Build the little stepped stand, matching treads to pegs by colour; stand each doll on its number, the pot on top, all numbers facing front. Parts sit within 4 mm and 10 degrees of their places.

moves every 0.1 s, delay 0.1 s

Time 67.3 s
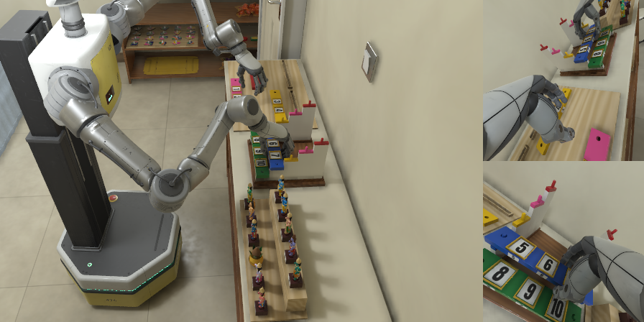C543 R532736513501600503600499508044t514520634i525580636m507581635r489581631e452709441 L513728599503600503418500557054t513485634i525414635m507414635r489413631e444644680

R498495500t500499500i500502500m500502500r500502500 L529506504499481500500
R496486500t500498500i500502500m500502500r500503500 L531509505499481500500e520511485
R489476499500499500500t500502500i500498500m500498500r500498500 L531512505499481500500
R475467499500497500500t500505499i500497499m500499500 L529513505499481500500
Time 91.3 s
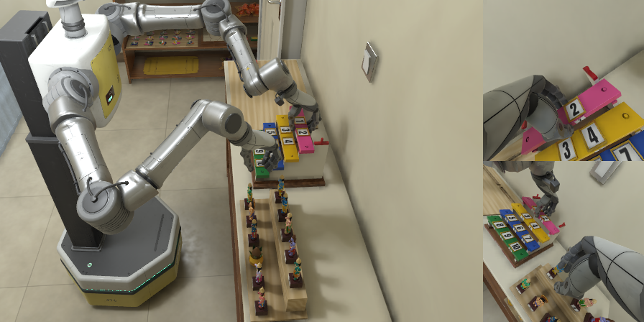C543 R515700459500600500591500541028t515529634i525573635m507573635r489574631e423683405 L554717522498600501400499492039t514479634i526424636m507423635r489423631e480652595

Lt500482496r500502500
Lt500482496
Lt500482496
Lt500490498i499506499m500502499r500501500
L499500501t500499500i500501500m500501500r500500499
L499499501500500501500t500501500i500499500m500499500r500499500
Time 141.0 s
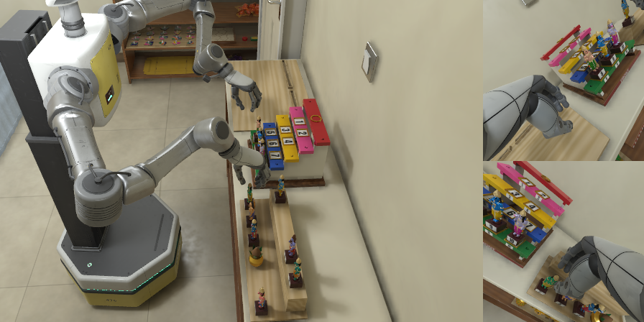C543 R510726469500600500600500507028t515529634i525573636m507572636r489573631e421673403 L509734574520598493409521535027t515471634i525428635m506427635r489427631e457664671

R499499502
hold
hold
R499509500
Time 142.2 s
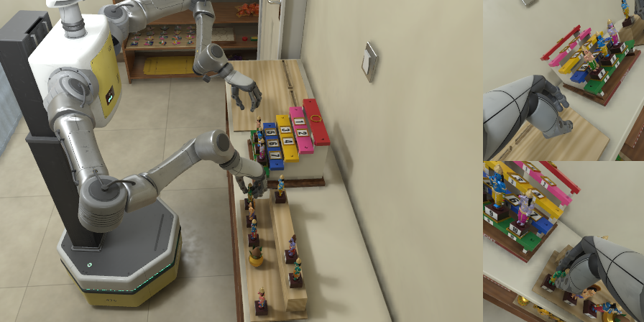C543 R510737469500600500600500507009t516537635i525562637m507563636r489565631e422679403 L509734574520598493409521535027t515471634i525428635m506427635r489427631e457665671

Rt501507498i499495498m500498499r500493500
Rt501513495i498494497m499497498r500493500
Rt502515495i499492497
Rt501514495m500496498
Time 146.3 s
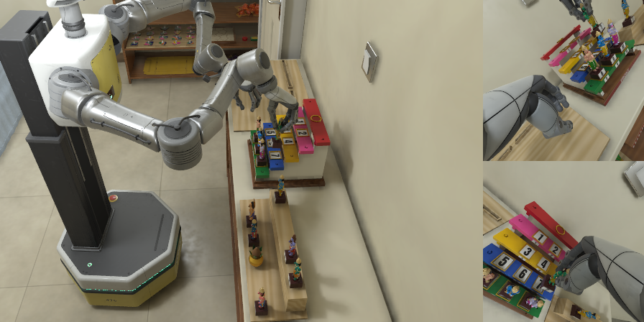C543 R534704509491599486600509503006t517538634i525560636m506562636r489555631e463665440 L509734574520598493409521535027t515471634i525428635m506427635r489427631e457665671

R498519499499504499500t500513496
R498519499t500513496
R499515500t500513496e501506502
R500510500t500513496
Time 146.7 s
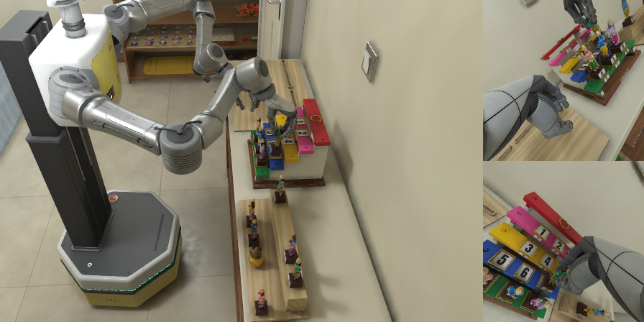C543 R533712508491598485600509499006t517538634i525560636m506562636r489555631e464669441 L509734574520598493409521535027t515471634i525428635m506427635r489427631e457665671

R501504502t500513496
R502501504t500513496
R501500503502501498500t500513496
R496501497506501495500t500513496
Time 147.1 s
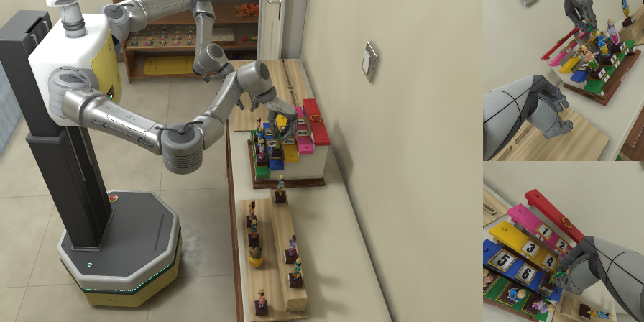C543 R535714509491599485600508499006t517538634i525560636m506562636r489555631e464670442 L509734574520598493409521535027t515471634i525428635m506427635r489427631e457665671

R492501491509500492500t500513496
R491501489510500491500t500513496
R493501492508500494500t500513496
R496501497504500497500t499513496
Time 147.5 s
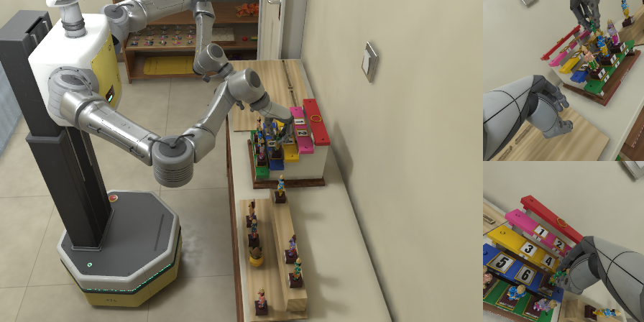C543 R532715507502600497600498498006t517538634i525560636m506562636r489555631e459674434 L509734574520598493409521535027t515471634i525428635m506427635r489427631e457665671

Rt499513496
Rt499513496
Rt499513496
Rt500507498i499496499m500497499
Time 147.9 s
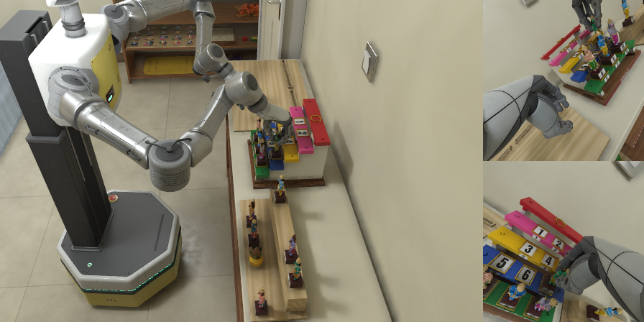C543 R532715507503600498600497498006t517538634i525560636m506562635r489555631e457676432 L509734574520598493409521535027t515471634i525428635m506427635r489427631e457665671

R499498500t500501500i500499500m500499500
R499498500t500499500i500501500m500501500r500501500
hold
Rt500500499i500501500m500501500r500502500
Rt500499500i500501500m500502500r500502500
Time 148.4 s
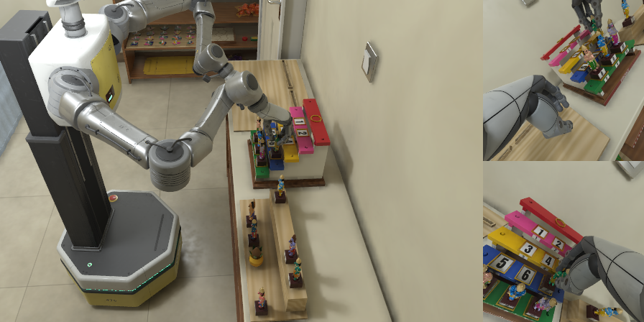C543 R532715507503600498600497498010t516536634i526561636m506563636r489555631e457676432 L509734574520598493409521535027t515471634i525428635m506427635r489427631e457665671

Rt499495500i500505500m500505500r500506500
Rt499492500i500510500m500508500r500508499
R499494500t499493500i499510500m500507500r500513500
R499484500t499497500r500512500
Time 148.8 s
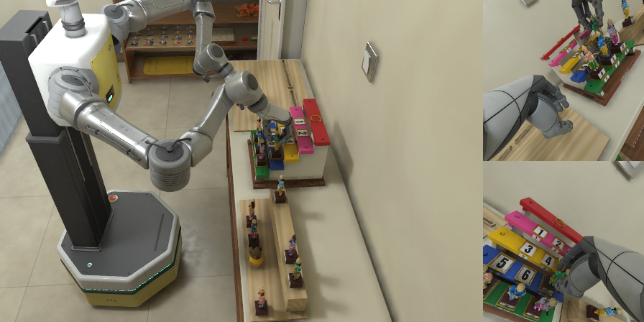C543 R532715507503600498600497498022t515530634i526568636m506570636r489563631e457676432 L509734574520598493409521535027t515471634i525428635m506427635r489427631e457665671

R499474498
R499469494
R500471482500499500500
R501478465500498501500e484483479
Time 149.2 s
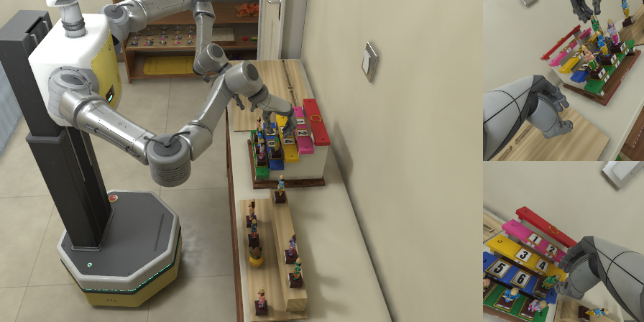C543 R532705505504600498600496498027t515529634i525573636m506572636r489573631e457671432 L509734574520598493409521535027t515471634i525428635m506427635r489427631e457665671

R502485451
R502490444501499501500
R502495443501498501500
R503498443
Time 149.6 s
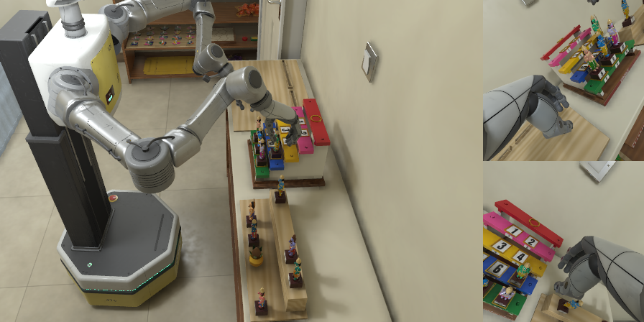C543 R533699485502600499600498501027t515529634i525573636m506572636r489573631e448665421 L509734574520598493409521535027t515471634i525428635m506427635r489427631e457665671

R503500444500499500500
R502502444500499500500
R502503444500499500500e476493483
R502503444500499500500
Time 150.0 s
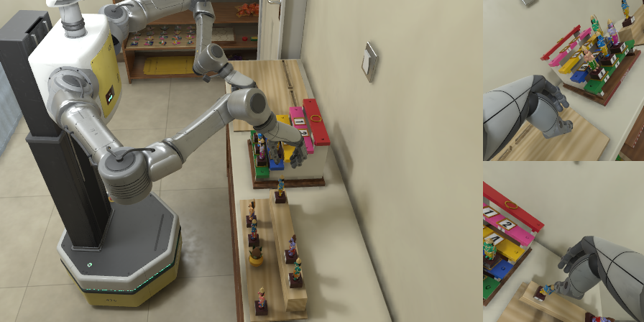C543 R534700462502600500600498503027t515529634i525573636m506572636r489573631e436664411 L509734574520598493409521535027t515471634i525428635m506427635r489427631e457665671

R503503444500499500500
R503503444500499500500
R502503445499499500500
R502503445499499501500
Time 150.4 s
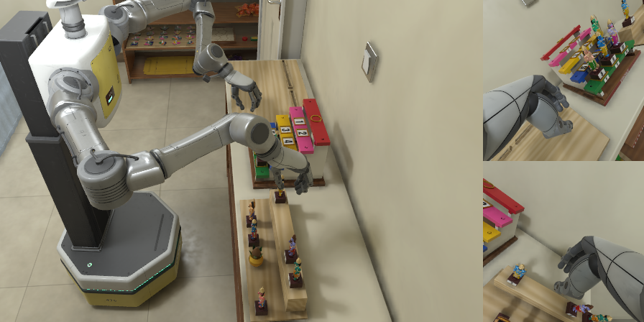C543 R535702438501600500600499505027t515529634i525573636m506572636r489573631e427661406 L509734574520598493409521535027t515471634i525428635m506427635r489427631e457665671

R502504445
R503506446500499500500
R502509452
R501512463e503502501
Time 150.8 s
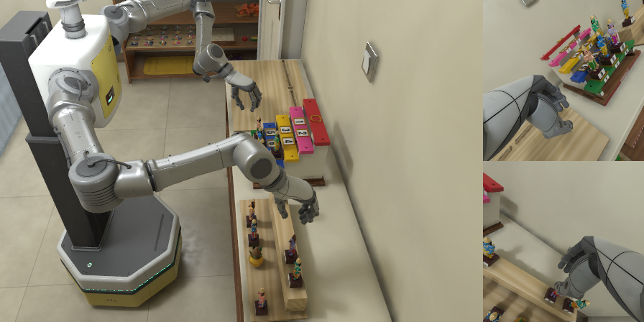C543 R536705415500600500600500507027t515529634i525573636m506572636r489573631e423661404 L509734574520598493409521535027t515471634i525428635m506427635r489427631e457665671

R500512478e503503501 Le502496498
R499507491499500500500
R499502499
hold
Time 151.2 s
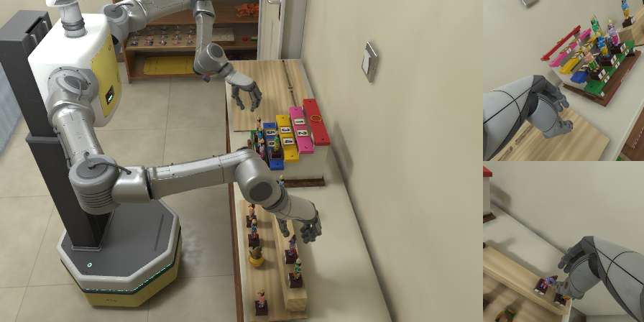C543 R537709407500600500600500507027t515529634i525573636m506572636r489573631e423662403 L509733574520598493409521535027t515471634i525428635m506427635r489427631e457664670

hold
hold
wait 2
R499498503
hold
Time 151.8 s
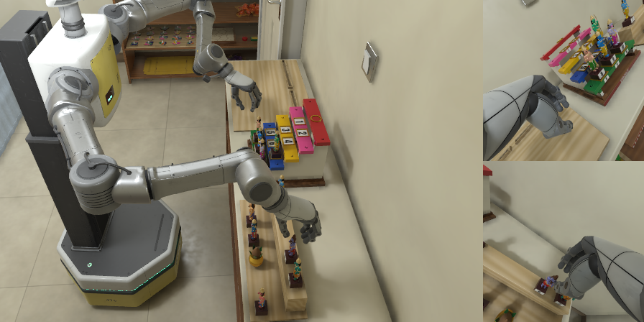C543 R537709407500600500600500507027t515529634i525573636m506572636r489573631e423662403 L509734574520598493409521535027t515471634i525428635m506427635r489427631e458664670

hold
hold
R498509502
R498519503t500503500i500496500m500497500r500499500
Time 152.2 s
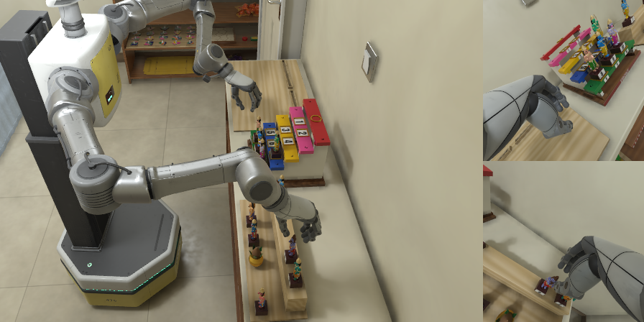C543 R537709407500600500600500507027t515529634i525573636m506572636r489573631e423662403 L509734574520598493409521535027t515471634i525428635m506427635r489427631e458664670

R499527503t501506500i500493499m500494499r500496500
R500526502t501506500i500493499m500494499
R499517501t501505500i500494500m500494500r500496500
R498506501t501504500i500496500m500495500r500496500
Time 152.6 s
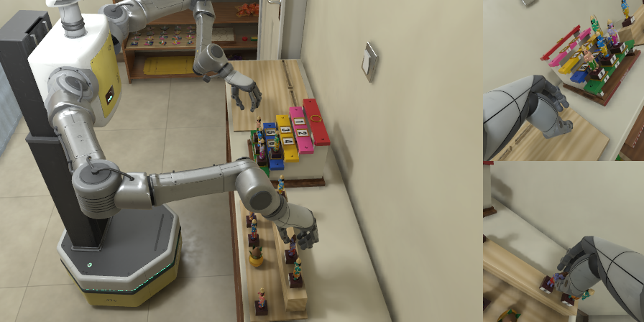C543 R537719408500600500600500507017t516533634i525566635m506567635r489570631e423667403 L509734574520598493409521535027t515471634i525428635m506427635r489427631e458664670

Rt501504500i500495500m500495500r500496500
Rt500499500i500494500m500495500r500496500
Rt500503499i500498500m500499500r500495500
Rt501509497i499497498m500499499r500493500
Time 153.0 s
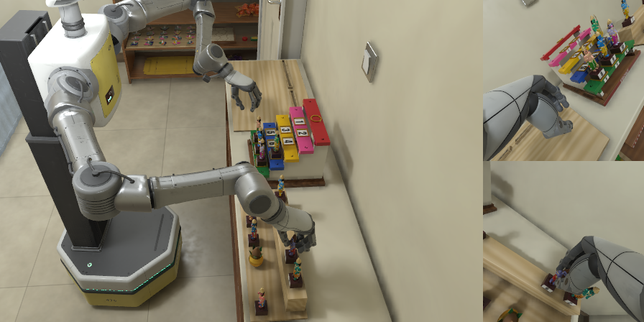C543 R537721408500600500600500507011t516535635i525562636m507562636r489565631e423668403 L509734574520598493409521535027t515471634i525428635m506427635r489427631e457664670

Rt502516495i499496497m500499498
Rt502515495i499494497m500497498
Rt501512496r500498500
R499498501t501511497i499492497m500495498
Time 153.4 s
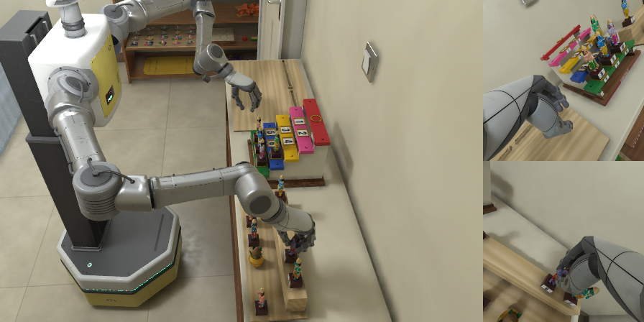C543 R537721408500600500600500507009t517538634i525563635m507563635r489558631e423668403 L509734574520598493409521535027t515471634i525428635m506427635r489427631e458664670

R499497501t501510497
R499493502t501511497
R497484506t501511497
R493475513t501511497
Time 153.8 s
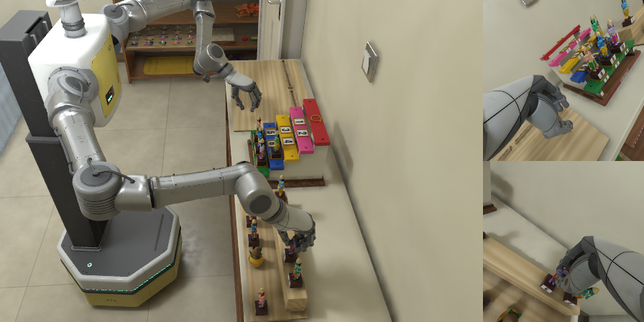C543 R537720408500600500600500507008t516538634i525562635m507563635r489557631e423667403 L509734574520598493409521535027t515471634i525428635m506427635r489427631e458664670

R488467525t501511497
R483462537t501511497
R481461543499500501500t501512497
R480463546t501512497e499481501
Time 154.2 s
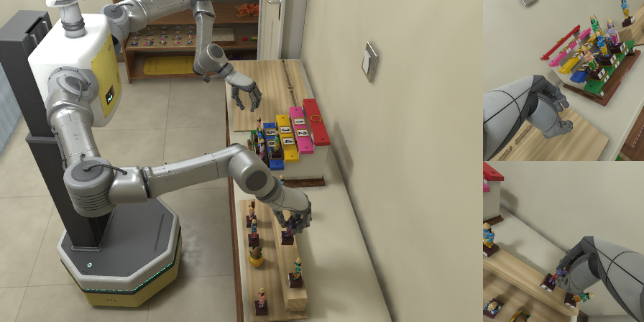C543 R533708417500600500600500507009t516538634i525562635m507563635r489557631e420662402 L509734574520598493409521535027t515471634i525428635m506427635r489427631e457664671

R483464548499500501500t501512496e503484503
R485466550t501512496
R490469552499500502500t501512496
R496473555t501511496
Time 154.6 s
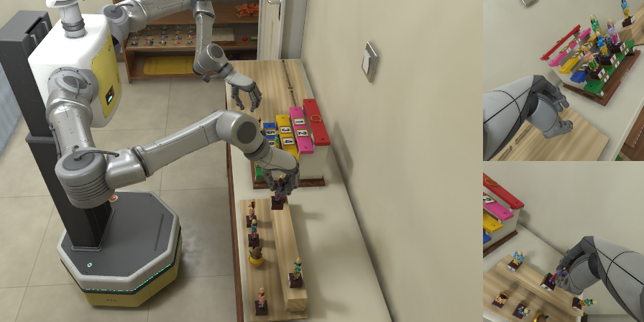C543 R526694436500600498600500506008t516538634i525562635m507563635r489557631e419655402 L509734574520598493409521535027t515471634i525428635m506427635r489427631e457664670

R503477557499499501500t501511496
R509480557499499501500t501511496
R514485557499500501500t501511497
R518489557499500501500t501511497e546499535
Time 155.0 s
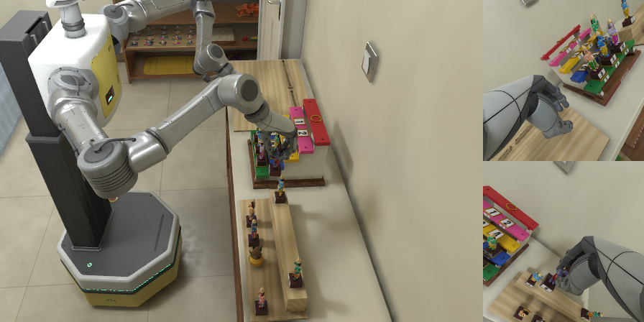C543 R527685459498600496600502507008t516538634i525562635m507563635r489557631e432654409 L509734574520598493409521535027t515471634i525428635m506427635r489427631e458664670

R520492557499500501500t501511497e544497538
R519493557498499501500t501512496
R514494558t501512496
R508494559498500501500t501512496
